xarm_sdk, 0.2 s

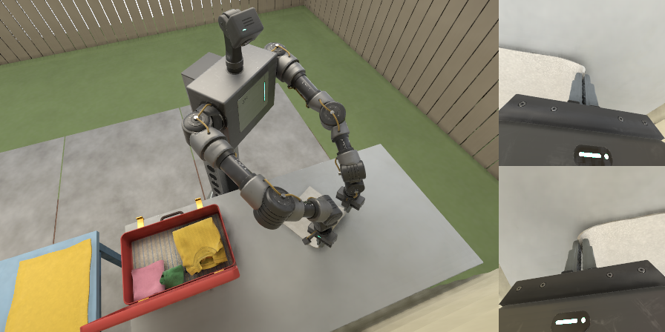R 614 -212 60, 18 -4 -98, -97 16 -18, 5. L 650 5 60, 18 -2 -98, 97 -16 18, 3. Base. Camera 570 -648 1146, -34 46 -82, 83 56 -3
right.set_servo_cartesian([614.3, -212.3, 60.4, -169.6, -0.4, -99.7])
right.set_gripper_position(41)
left.set_servo_cartesian([650.0, 5.3, 59.7, 169.8, -0.6, 80.7])
left.set_gripper_position(21)
base.move(0.0, 0.0, 0.0)

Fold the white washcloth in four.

right.set_servo_cartesian([601.8, -209.5, 74.2, -169.7, -0.4, -99.7])
right.set_gripper_position(54)
left.set_servo_cartesian([636.7, 7.5, 73.5, 169.4, -0.3, 80.7])
left.set_gripper_position(3)
